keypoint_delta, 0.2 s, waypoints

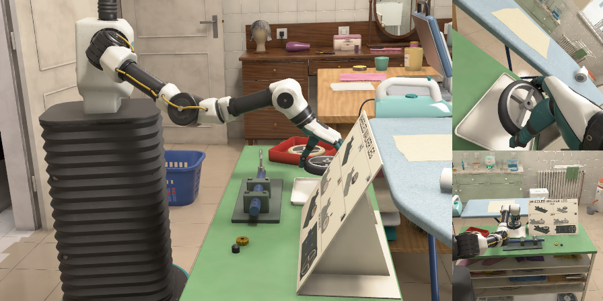R 253 505 1508, 0 100 0, 99 0 -15, 96, tips 17 -21 119, 22 114 119, 3 112 124, -13 108 121, -28 104 102. Base. Camera 588, -1 29 96, 100 4 0

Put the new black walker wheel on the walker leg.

R474438554499499500499500500t494516504i499480506m502481503r501495501l500499501 B500500500
